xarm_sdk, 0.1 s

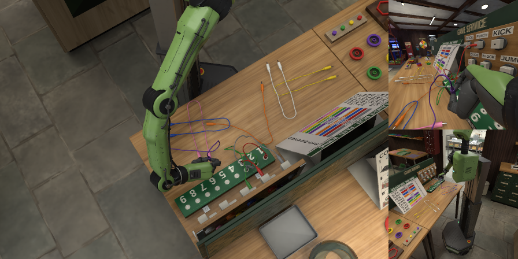R 119 -525 929, 23 64 -73, 97 -5 26, 1, tips 17 36 106, 18 58 108, 7 45 63, -10 43 56. Base. Camera 236 -1007 2512, -12 35 -93, 98 18 -6
arm.set_servo_cartesian([118.7, -525.2, 928.6, 160.8, -39.0, 99.4])
arm.set_gripper_position(8)
arm.move_thumb(17.3, 35.6, 106.3)
arm.move_index(18.3, 58.2, 107.9)
arm.move_middle(6.7, 44.6, 62.8)
arm.move_ring(-10.5, 42.9, 56.4)
base.move(0.0, 0.0, 0.0)

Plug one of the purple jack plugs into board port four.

arm.set_servo_cartesian([118.7, -526.3, 904.5, 160.5, -39.5, 100.1])
arm.set_gripper_position(2)
arm.move_thumb(17.5, 38.9, 104.9)
arm.move_index(18.9, 54.2, 105.8)
arm.move_middle(6.7, 44.7, 62.8)
arm.move_ring(-10.4, 42.9, 55.8)
